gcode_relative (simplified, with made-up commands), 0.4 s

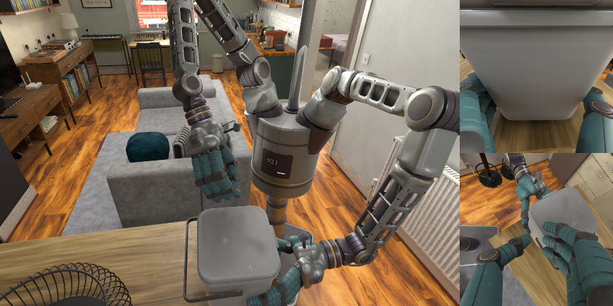R 603 -23 268, 24 55 -80, 96 -3 27, 29, tips 0 -30 232, 37 28 235, 0 28 235, -37 28 235. L 716 105 72, 52 -84 -19, -85 -52 0, 202, tips 0 124 229, 37 -115 233, 0 -112 234, -37 -109 235. Camera 1170 254 827, -75 -37 -55, -44 90 0

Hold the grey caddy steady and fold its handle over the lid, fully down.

T1 G91 G1 X22.5 Y-51.3 Z-12.9 A16.3 B20.0 C-16.7 S29.7
T2 G91 G1 X0.0 Y0.1 Z0.0 A0.0 B0.0 C0.0 S193.4
